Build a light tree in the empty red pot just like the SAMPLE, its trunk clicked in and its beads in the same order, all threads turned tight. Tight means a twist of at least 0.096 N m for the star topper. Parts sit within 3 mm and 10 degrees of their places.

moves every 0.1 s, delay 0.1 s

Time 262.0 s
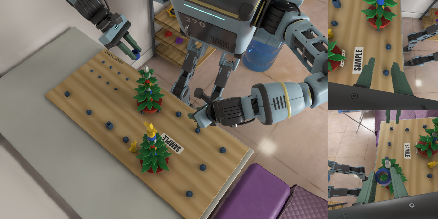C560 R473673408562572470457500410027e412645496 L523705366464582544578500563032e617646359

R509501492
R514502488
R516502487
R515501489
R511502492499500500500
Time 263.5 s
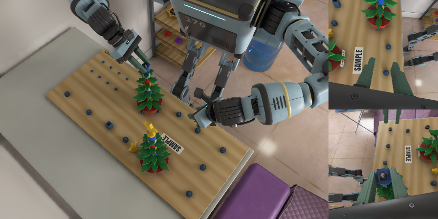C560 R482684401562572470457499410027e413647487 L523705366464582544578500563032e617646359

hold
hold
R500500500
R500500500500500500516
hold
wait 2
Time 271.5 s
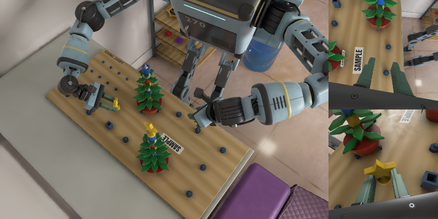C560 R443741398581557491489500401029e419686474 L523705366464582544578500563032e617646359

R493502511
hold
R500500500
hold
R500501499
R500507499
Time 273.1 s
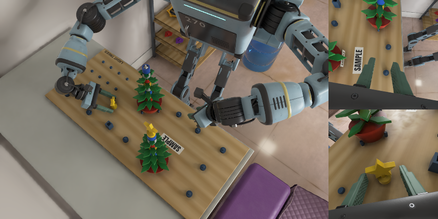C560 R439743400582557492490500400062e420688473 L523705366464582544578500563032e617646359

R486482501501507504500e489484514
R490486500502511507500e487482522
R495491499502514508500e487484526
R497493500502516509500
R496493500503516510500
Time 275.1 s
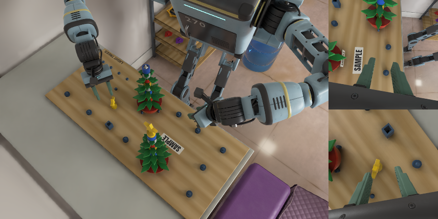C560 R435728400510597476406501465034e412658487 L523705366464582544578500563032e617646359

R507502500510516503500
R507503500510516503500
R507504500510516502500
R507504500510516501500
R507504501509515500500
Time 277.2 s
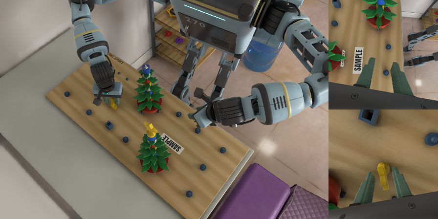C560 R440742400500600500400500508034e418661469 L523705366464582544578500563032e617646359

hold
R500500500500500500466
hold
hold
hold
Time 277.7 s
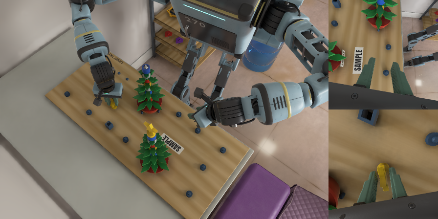C560 R440743400500600500400500508010e418661469 L523705366464582544578500563032e617646359

hold
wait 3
R500498500
R500491500
R501481500500498500500
R505471501500494500500
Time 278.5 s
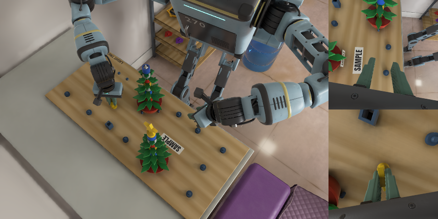C560 R440740400500600500400500508009e417659470 L523705366464582544578500563032e617646359

R509463502500489500500
R513457503500485500500e501477503
R515453503500483500500
R516451504500482500500
R516451504500482499500
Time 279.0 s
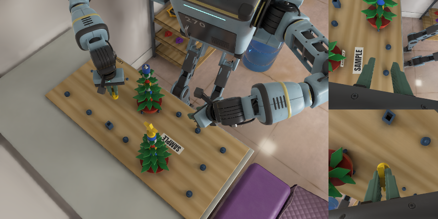C560 R447716401499600499402499480009e418648472 L523705366464582544578500563032e617646359

R517451504501482499500
R518452505501482500500e506477500
R519452505500482500500e507476500
R521452505500483500500e508477499
R523454505500483500500
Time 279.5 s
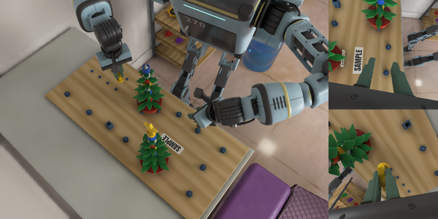C560 R457689404500600499414499449009e421636473 L523705366464582544578500563032e617646359

R526457504500482500500
R530462501500483499500
R531468498500485499500
R527480495501488500500
R520489495500491500500
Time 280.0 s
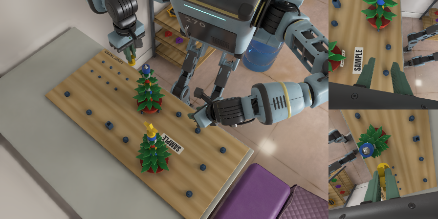C560 R471672405500600499431500428009e427628467 L523705366464582544578500563032e617646359

R510496496
R503499499500499500500
R500501500
hold
R501501499
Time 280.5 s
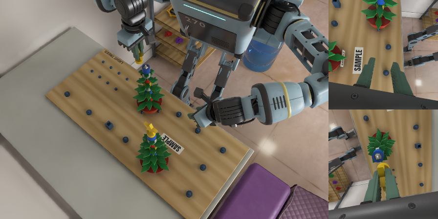C560 R475670403500600500435500424009e429627465 L523705366464582544578500563032e617646359

R506502498500503500500
R511504496500505500500e506495495
R513504495500506500500
R511504496500505500500
R506505498500503500500
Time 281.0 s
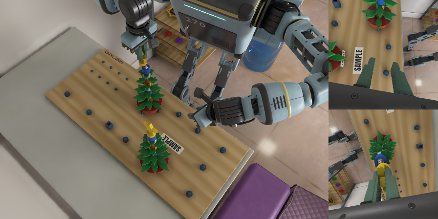C560 R479672402500600500430500429009e432626462 L523705366464582544578500563032e617646359

R502507499
R500507500
R500507500
hold
hold
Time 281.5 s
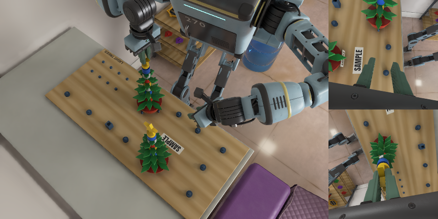C560 R480674401499600500429499430009e432627461 L523705366464582544578500563032e617646359

hold
hold
R499502500
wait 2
R500502500500515499500
R500502500500531499500
R500502499500541500500
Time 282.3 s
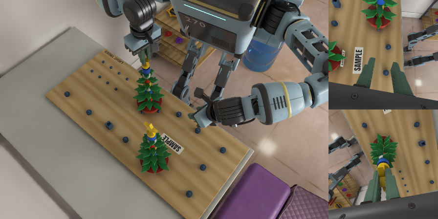C560 R480674401499600500415500447009e432626462 L523705366464582544578500563032e617646359

R500502499500544500500e504489505
R499502500500536499500
R499502500500524499500
R500502500500518500500
R500502500500517500500
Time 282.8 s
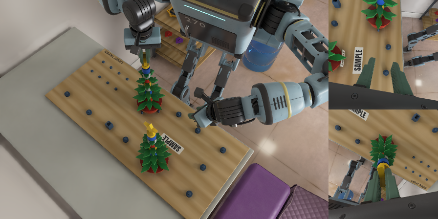C560 R480674401500600500400500501009e434622463 L523705366464582544578500563032e617646359

R500502500500517500500
R500502500500518500500
R500502500500524500500
R500502500500527500540e504491503
R500502500500504500540
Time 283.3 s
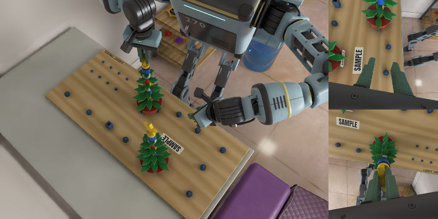C560 R480675401500600500408500540021e435619464 L523705366464582544578500563032e617646359

R500501500500477500540
R499500500500470500530
R499500499500476499500
R500500500500480499500
R500500500500481500500
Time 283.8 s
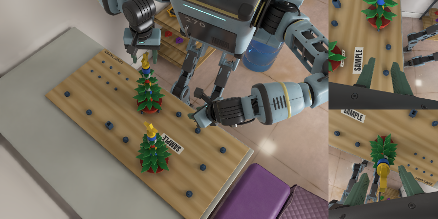C560 R480675401500600500400500495058e433623463 L523705366464582544578500563032e617646359

R500500500499482500500
R500500500500479500500e499503499
R500500500500466500500
R501500500500452500500
R500500500499445500500e495513496
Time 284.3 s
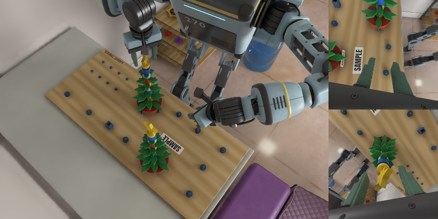C560 R480675401500600500417500445058e432626461 L523705366464582544578500563032e617646359

R500500500499444500500
R500500500500443500500e498509496
R500501500500443500500
R500500500500444500500
R500500500500444500500
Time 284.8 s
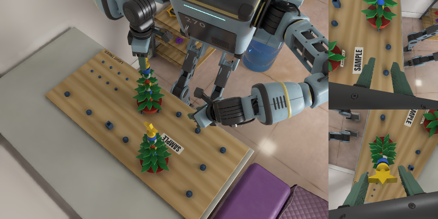C560 R480675401500600500515500401058e430633459 L523705366464582544578500563032e617646359

R500500500500443500500e498511496
R500501500500444500460
R500500501500449500460
R500500500500460500460
R500500500500491500460e500500500
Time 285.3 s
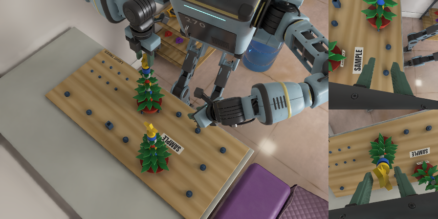C560 R480675401500600500583500445028e429639457 L523705366464582544578500563032e617646359

R500500500500524500472
R500500500500546500500
R500500500501554500500e502488504
R500500500501557500500
R500500500500557500500
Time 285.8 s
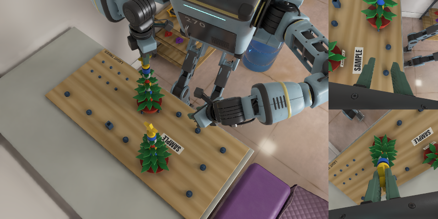C560 R480675401500600500524500403009e430634459 L523705366464582544578500563032e617646359

R500500500500557500500e503487505
R500500499500555500500
R500500499500541500500
R500500499500527500500
R500500500500520500500
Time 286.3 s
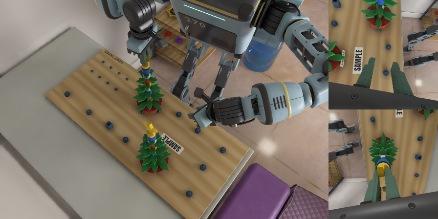C560 R480675401500600500444500417009e431629461 L523705366464582544578500563032e617646359

R500500500500519500500
R500500500500519500500
R500500499500521500500e503492502
R500500499500534500500
R500500499500548500500
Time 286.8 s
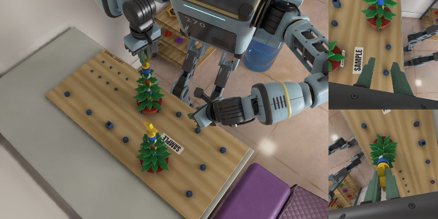C560 R480675401500600500414500449009e432626462 L523705366464582544578500563032e617646359

R500500500500555500500e505487505
R500500500500556500500
R500500500500551500500
R500499499501539500540e505489504
R500499499500508500540
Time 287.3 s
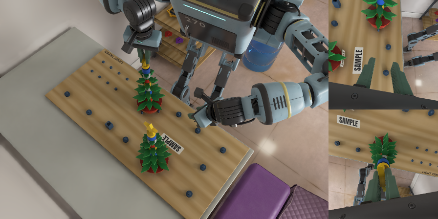C560 R480675401500600500407500538016e435619464 L523705366464582544578500563032e617646359

R500500500500476500540
R500501501500455500527
R500500500500446499500e494513496
R500500500500443500500
R500500500500444500500
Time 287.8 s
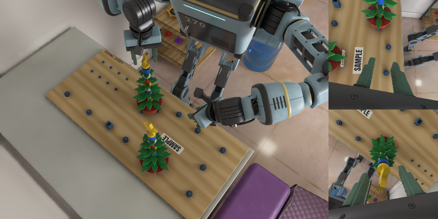C560 R480675401500600500407500464058e432625462 L523705366464582544578500563032e617646359

R500500500500443500500e495513496
R499500500500443499500
R500500500500444500500
R500501500500444500500e497511496
R501501500499443500500
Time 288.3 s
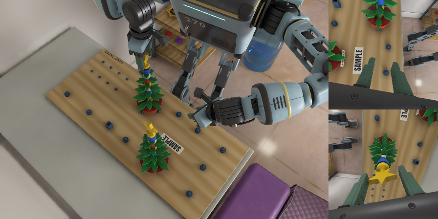C560 R480675401500600500484500401058e430632459 L523705366464582544578500563032e617646359

R500500500500443499500
R500500500500444500500e498511496
R500500500500444500460
R500500500500449500460
R500500500500460500460
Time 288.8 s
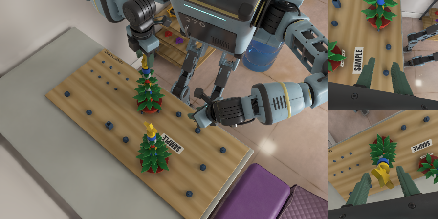C560 R480675401500600500576500434036e429638457 L523705366464582544578500563032e617646359

R500500500500492500463e499499502
R500500500500525500500
R500500500500545500500
R500500500500554500500
R500500500500556500500e502487505
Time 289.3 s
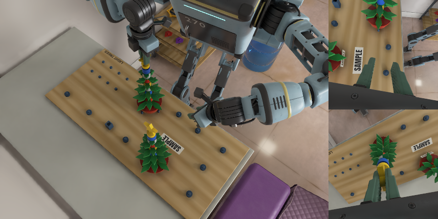C560 R480675401500600500543500410009e429636458 L523705366464582544578500563032e617646359

R500500500500557500500
R500500500500557500500
R500500499501554500500e503488504
R500500499501541500500
R501500500500528500500
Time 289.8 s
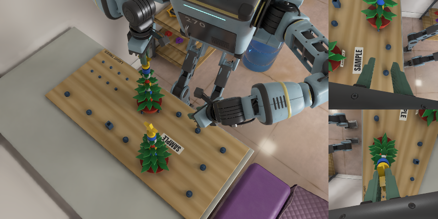C560 R480675401500600500451500413009e431629461 L523705366464582544578500563032e617646359

R500500500500520500500
R500500500500519500500
R500500499500519500500
R500500499501521500500
R500500499501534500500e504490503
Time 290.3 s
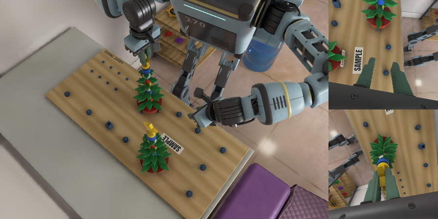C560 R480675401500600500422500437009e431627461 L523705366464582544578500563032e617646359

R500500500500548500500
R500500500500555500500
R500500500501556500500
R500500500501551500500e506486505
R500500500501543500500
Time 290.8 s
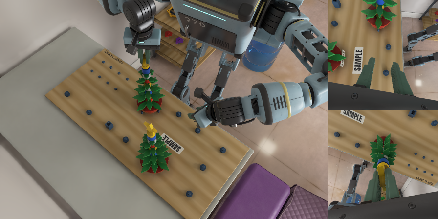C560 R480675401499600499403500526009e434620464 L523705366464582544578500563032e617646359

R500500500500525500500
hold
hold
R500500499501500499500
hold
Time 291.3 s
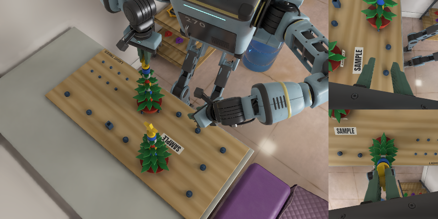C560 R480675401499600500411500547009e435619464 L523705366464582544578500563032e617646359

R500500500
R500500501500497499540
R500500500500483499540
R500500500500466500540
R500500500500453500532e496511495
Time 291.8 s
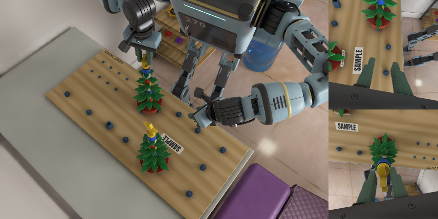C560 R480675401500600499403500523041e434621464 L523705366464582544578500563032e617646359

R500500500500446500500
R500500500500444500500
R500500500500444499500e496512495
R500500500500443499500
R500500500500443500500
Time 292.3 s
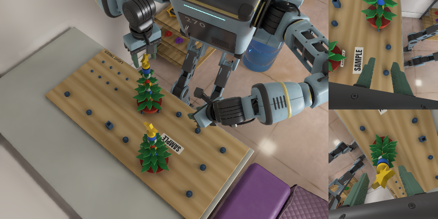C560 R480675401500600500430500429058e431628461 L523705366464582544578500563032e617646359

R500501500500444500500
R501500500500444500500e497511496
R500500500499443500500
R500500501499443500500
R500501501500443500500e499511495
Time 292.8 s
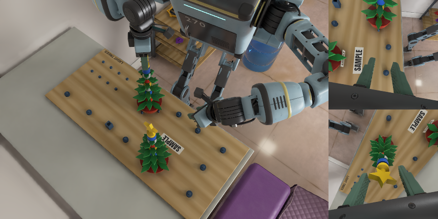C560 R480675401500600499526499403058e429635459 L523705366464582544578500563032e617646359

R500500500500444500460
R500500500500449500460
R500500500500460500460e500506497
R500500500500492500461
R500500500500525500500
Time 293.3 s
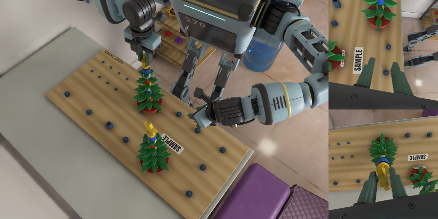C560 R480675401500600500582500443011e429638457 L523705366464582544578500563032e617646359

R500500500500545500500
R500500500501554500500e502488504
R500500500501557500500
R500500500500556500500
R500500500500557500500e502487506
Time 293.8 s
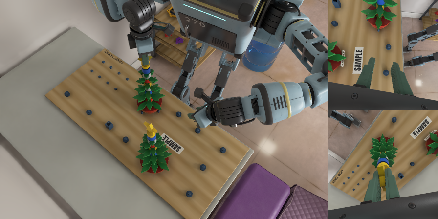C560 R480675401500600500503500400009e430633459 L523705366464582544578500563032e617646359

R500499499500557500500
R501499499501557500500
R500499499501557500500
R500499500500556500500e505485505
R500499500500557500500
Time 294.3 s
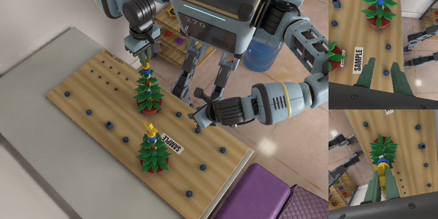C560 R480675401500600500410500457009e432626462 L523705366464582544578500563032e617646359

R500499500500557500500
R500499500501556500500e506486505
R500499500501551500500
R500499500500540500540
R500499500500508500540
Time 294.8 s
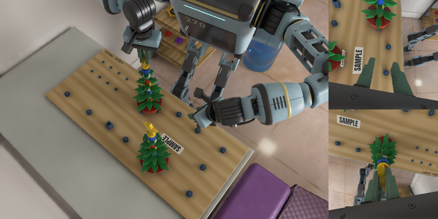C560 R480675401500600499407500538009e434620464 L523705366464582544578500563032e617646359

R500499500500475500540
R500501500501455500534e495511496
R500501500500446500500
R500500500500444500500
R500500500500443500500e495513495
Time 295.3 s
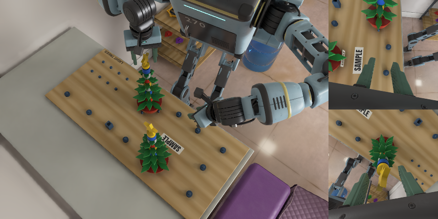C560 R480675401499600500407499464057e432626462 L523705366464582544578500563032e617646359

R500500500500443499500
R500500500500443499500
R500501500500444500500e498510496
R500500500499443500500
R500500501500443500500
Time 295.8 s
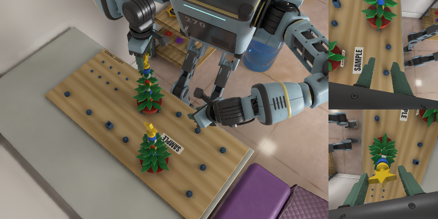C560 R480675401500600500485499401057e430632460 L523706366464582544578500563032e617646359

R500500501500443500500
R500501500500444500500e498511496
R500501500500445500460
R500500500500449500460
R500500500500460500460e500506497
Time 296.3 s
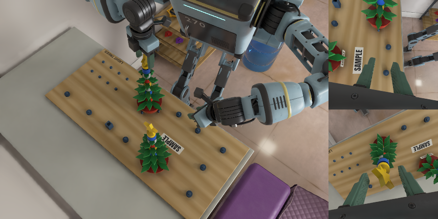C560 R480675402500600500576500435043e429638457 L523705366464582544578500563032e617646359

R500500500500492500460
R500500500500525500471
R500499500500545500500
R500499500500553500500e501488505
R500499500500557500500
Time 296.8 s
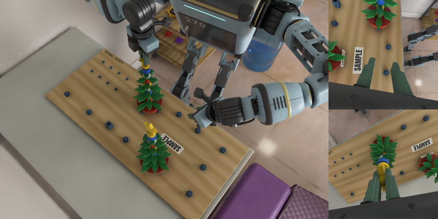C560 R480675401500600500543500410009e429636458 L523705366464582544578500563032e617646359

R501499500500557500500
R500499500500557500500e503488504
R500499500500557500500
R500499500501557500500e504486505
R500499499501556500500
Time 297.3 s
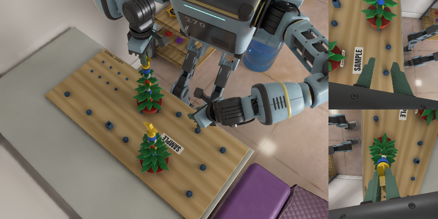C560 R480675401500600500443500418009e431629461 L523705366464582544578500563032e617646359

R500499499501556500500
R500499500501557500500e505485505
R500499500501557500500
R501499500500555500500
R500499500501551500500
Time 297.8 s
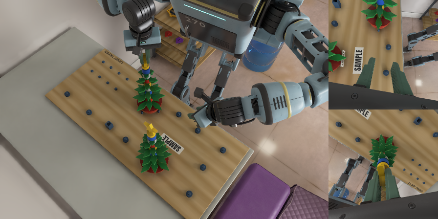C560 R480675401500600499400500507009e433622463 L523705366464582544578500563032e617646359

R500499500501543500500e506488504
R500499500500526500500
hold
hold
hold
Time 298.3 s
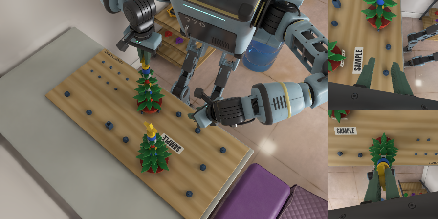C560 R480675401500600499411500546009e435619464 L523705366464582544578500563032e617646359

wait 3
R500498500
hold
hold
R500498500500483500540
R500498500500465500540
R500498500500453499540
R500500500500447500534e496511495
